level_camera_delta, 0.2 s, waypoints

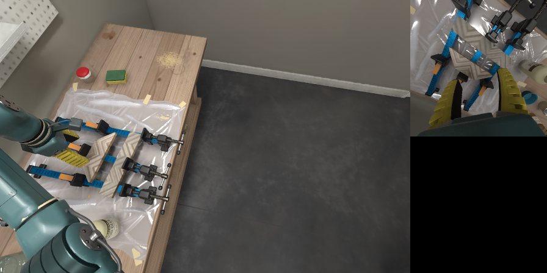R -390 505 151, 1 100 0, 56 0 -83, 72. Base. Camera 725, 0 93 36, 100 0 0

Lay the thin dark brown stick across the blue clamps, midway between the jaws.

R500500499500500500499 B500480511
